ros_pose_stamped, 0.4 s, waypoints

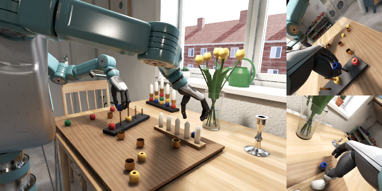R 625 -264 119, 0 0 -100, 64 -77 0, 52, tips 15 13 124, 24 80 125, 6 80 125. L 438 4 134, 0 0 -100, -18 98 0, 24, tips 15 -27 125, 24 -66 126, 7 -66 125. Base. Camera 19 -706 374, 60 77 -23, 79 -62 0
right_pose: {position: {x: 0.6245, y: -0.2640, z: 0.1188}, orientation: {x: -0.941, y: -0.339, z: 0.001, w: 0.002}}
right_gripper: {position: 0.0521}
right_thumb: {thumb_x: 0.0150, thumb_y: 0.0133, thumb_z: 0.1241}
right_index: {index_x: 0.0237, index_y: 0.0804, index_z: 0.1254}
right_middle: {middle_x: 0.0061, middle_y: 0.0804, middle_z: 0.1253}
left_pose: {position: {x: 0.4382, y: 0.0042, z: 0.1344}, orientation: {x: 0.090, y: -0.996, z: 0.002, w: 0.001}}
left_gripper: {position: 0.0240}
left_thumb: {thumb_x: 0.0153, thumb_y: -0.0272, thumb_z: 0.1247}
left_index: {index_x: 0.0236, index_y: -0.0664, index_z: 0.1256}
left_middle: {middle_x: 0.0066, middle_y: -0.0660, middle_z: 0.1253}
base: {forward: 0.0000, left: 0.0000, turn_left: 0.000}

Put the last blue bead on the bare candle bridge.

right_pose: {position: {x: 0.6286, y: -0.2727, z: 0.0798}, orientation: {x: -0.939, y: -0.343, z: 0.001, w: 0.002}}
right_thumb: {thumb_x: 0.0150, thumb_y: 0.0132, thumb_z: 0.1241}
right_index: {index_x: 0.0235, index_y: 0.0798, index_z: 0.1255}
left_pose: {position: {x: 0.4381, y: 0.0045, z: 0.1344}, orientation: {x: 0.089, y: -0.996, z: 0.002, w: 0.001}}
left_gripper: {position: 0.0090}
left_thumb: {thumb_x: 0.0154, thumb_y: -0.0296, thumb_z: 0.1236}
left_index: {index_x: 0.0237, index_y: -0.0643, index_z: 0.1246}
left_middle: {middle_x: 0.0066, middle_y: -0.0646, middle_z: 0.1250}
base: {forward: -0.0001, left: 0.0000, turn_left: 0.000}
